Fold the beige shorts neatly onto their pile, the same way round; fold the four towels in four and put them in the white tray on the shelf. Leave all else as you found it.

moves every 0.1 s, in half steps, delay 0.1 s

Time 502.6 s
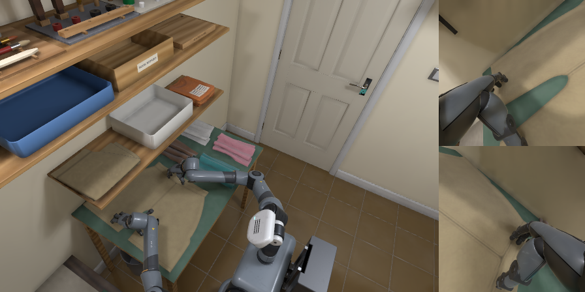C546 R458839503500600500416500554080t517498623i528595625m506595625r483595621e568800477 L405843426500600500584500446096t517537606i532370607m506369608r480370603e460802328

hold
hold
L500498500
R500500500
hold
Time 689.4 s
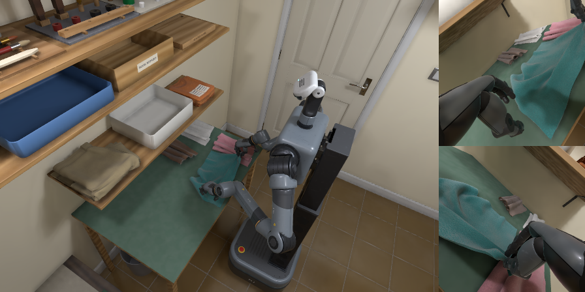C546 R554825549495600502406494534002t518530623i524548624m506548625r487547621e664760567 L510823466497600504569505428050t517487624i527420625m506420625r484420621e582766377

hold
hold
hold
hold
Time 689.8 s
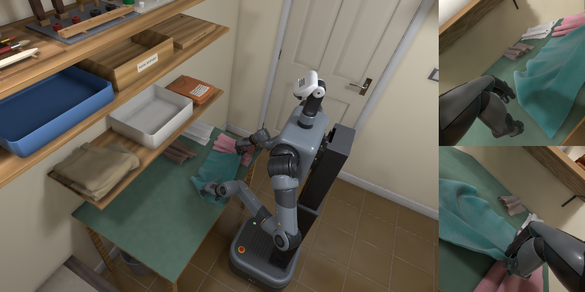C546 R554824550495600502406494534002t518530623i524548624m506548625r487547621e664760567 L511824466497600504575505434050t517487624i527420625m506420625r484420621e587768380

hold
L515510508499492501500
L526520514499484501500
L531524515500482500500
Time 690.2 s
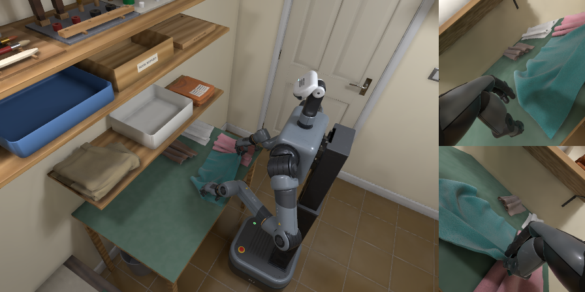C546 R554824550495600502406494534002t518530623i524548624m506548625r487547621e664760567 L512825467496600503576505435050t517487624i527420625m506420625r484420621e589769381

L529526514500482500500
L528530512500482500500
L524532511499482501500
L522532509
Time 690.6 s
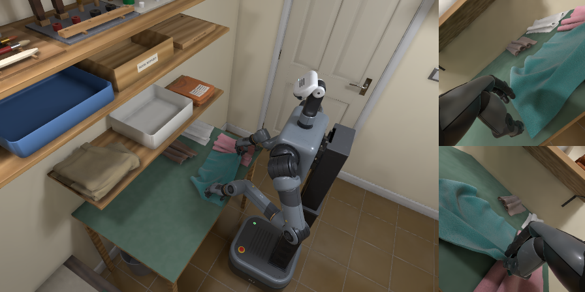C546 R554824550495600502406494534002t518530623i524548624m506548625r487547621e664760567 L518830470496600503584505446050t517487624i527420625m506420625r484420621e601771391

L520534509
L513538502
L506536500
L500522500
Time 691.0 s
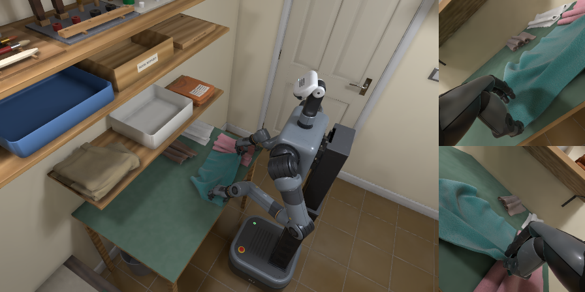C546 R554824550495600502406494534002t518530623i524548624m506548625r487547621e664760567 L523838471495600502587505450050t517487624i527420625m506420625r484420621e606772396

hold
hold
L500500500500498500500
hold
